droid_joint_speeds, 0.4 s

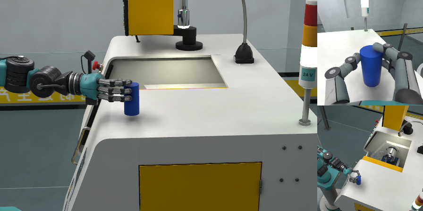R joints 12 -9 110 2 -11 87, 515 -114 1434, 97 -24 -2, -23 -97 5, 34, tips 0 -22 121, 19 11 120, 0 26 123, -19 26 123. Camera 529 -1418 1871, 5 94 -35, 100 -5 -1

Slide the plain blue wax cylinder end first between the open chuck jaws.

[-0.56, 0.08, -0.29, 0.18, 0.37, -0.90, 0.82, 0.000, 0.000, 0.000, 0.000, 0.000, 0.000, 0.000, 0.002, 0.002, 0.000, 0.000, 0.000]
